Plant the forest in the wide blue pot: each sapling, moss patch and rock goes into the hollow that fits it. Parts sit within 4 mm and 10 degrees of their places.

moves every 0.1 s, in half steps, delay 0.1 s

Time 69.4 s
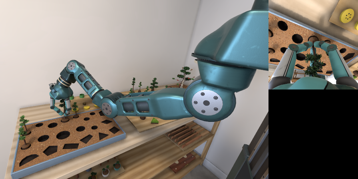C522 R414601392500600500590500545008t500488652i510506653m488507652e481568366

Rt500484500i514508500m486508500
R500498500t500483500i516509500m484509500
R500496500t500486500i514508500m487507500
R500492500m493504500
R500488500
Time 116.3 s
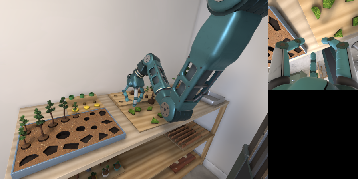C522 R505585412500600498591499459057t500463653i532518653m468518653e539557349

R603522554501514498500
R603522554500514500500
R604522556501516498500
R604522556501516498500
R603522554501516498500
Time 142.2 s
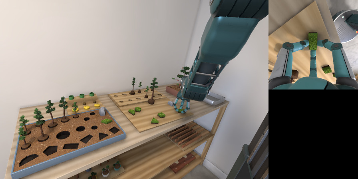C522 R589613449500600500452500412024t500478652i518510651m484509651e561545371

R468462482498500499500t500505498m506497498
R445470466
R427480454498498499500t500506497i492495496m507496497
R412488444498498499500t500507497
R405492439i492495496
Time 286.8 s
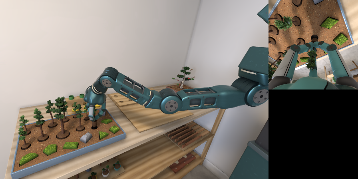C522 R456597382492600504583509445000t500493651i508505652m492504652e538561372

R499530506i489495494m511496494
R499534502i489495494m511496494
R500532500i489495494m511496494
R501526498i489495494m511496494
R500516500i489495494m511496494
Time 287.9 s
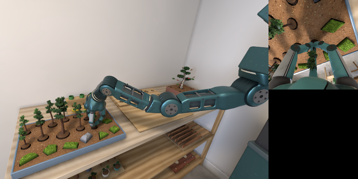C522 R456606382492600504583509445000t500493652i509505652m492504652e539565373

Rt500499500m499501500
Rt500498500i501501500m498501500
Rt500497500i502501500
Rt500493500i505503500m495503500
Rt500488501i510506500m490506500
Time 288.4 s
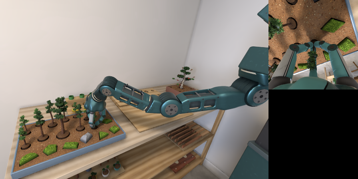C522 R456606382492600504583509445006t500490652i511506652m490506652e539566372

Rt500483501i514508500m486508500
Rt500484500i514508500m486508500
Rt500489500i509505500
hold
hold
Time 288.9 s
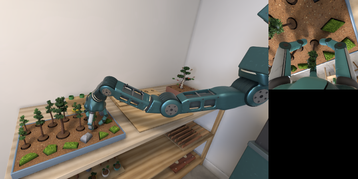C522 R456606382492600504583509445044t500470652i526515652m474515652e539566372

R502496501
R502494501
R500490500
R500486500
R500480500
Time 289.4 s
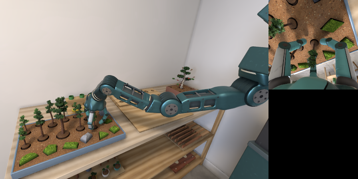C522 R456605382492600504583509445046t500469652i527516652m473516652e539565373

R500474500
R500462500
R500450500
R500432500
R500420500
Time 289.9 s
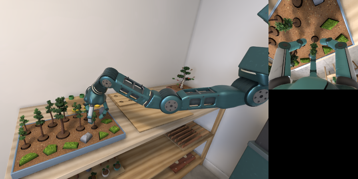C522 R456596382492600504583509445046t500469652i527516652m473516652e538561372

R501420498
R504432493
R508452479499500497500
R513472463500500496500
R518488443500500496500
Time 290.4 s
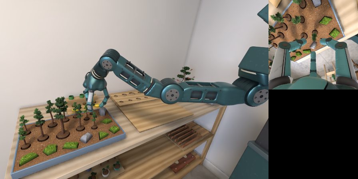C522 R457579380493600503583508445046t500469652i527516652m473516652e536549371

R523500427500502496500
R528510412499502495500
R532518402497500493500
R534520399
R535520397498500496500
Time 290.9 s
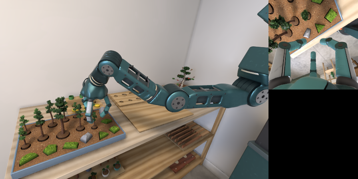C522 R463581359497600502583504445046t500469652i527516652m473516652e538552360

R536520400498500496500
R535518404498500496500
R535518416
R528514431
R521510450498498499500
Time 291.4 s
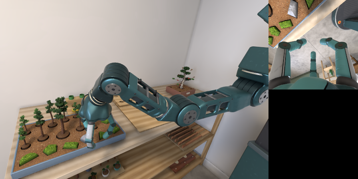C522 R472586335499600501583501445046t500469652i527516652m473516652e542556346

R514506466
R508504484498500499500
hold
hold
hold
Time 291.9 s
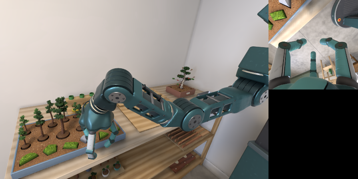C522 R474587329500600500584500445046t500469652i527516652m473516652e544557342

hold
hold
hold
hold
hold
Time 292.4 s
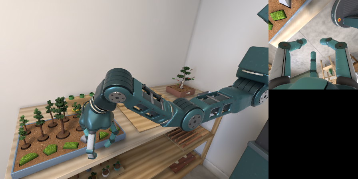C522 R474587329500600500584500445046t500469652i527516652m473516652e544557342

done
